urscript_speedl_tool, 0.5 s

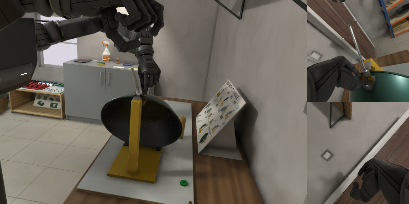R -6 30 355, 63 77 -10, 76 -64 -12, 10, tips 14 23 90, 14 56 92, 5 36 62, -9 34 55, -18 33 50. L -13 220 742, 0 100 -1, -40 1 92, 0, tips 13 -31 104, 13 -49 106, 5 -37 58, -8 -35 51, -18 -34 46. Base. Camera 538, 3 33 94, 100 -8 0

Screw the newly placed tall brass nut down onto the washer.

speedl(in_tool([0.000, 0.000, 0.000, 0.00, 0.00, 0.00]), a=5) # right
rq_move(223) # right
set_thumb([0.000, 0.000, 0.000]) # right
set_index([0.000, 0.000, 0.000]) # right
set_middle([0.000, 0.000, 0.000]) # right
set_ring([0.000, 0.000, 0.000]) # right
set_little([0.000, 0.000, 0.000]) # right
speedl(in_tool([0.002, 0.000, -0.002, -0.01, 0.00, -0.07]), a=5) # left
rq_move(249) # left
set_thumb([-0.002, 0.010, 0.002]) # left
set_index([-0.002, -0.015, 0.003]) # left
set_middle([0.000, 0.000, 0.000]) # left
set_ring([0.000, 0.000, 0.000]) # left
set_little([0.000, 0.000, 0.000]) # left
set_base([0.000, 0.000, 0.000])
